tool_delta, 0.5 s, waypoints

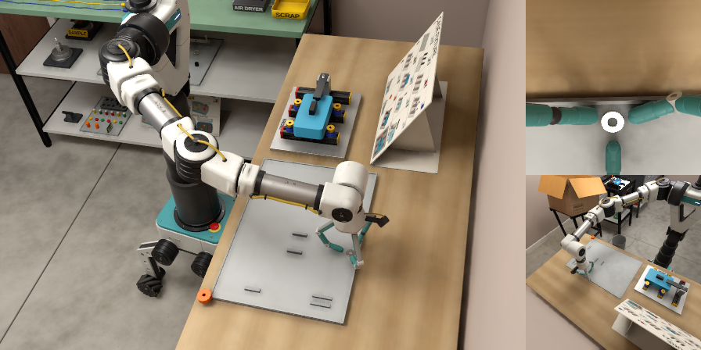R 97 1384 999, 0 100 0, -74 0 -68, 32, tips 0 -22 167, 19 11 168, -20 11 168. Base. Camera 1375, -7 72 69, 100 9 0

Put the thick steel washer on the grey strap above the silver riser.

R500500509t500500500i500500500m500501500 B500500500
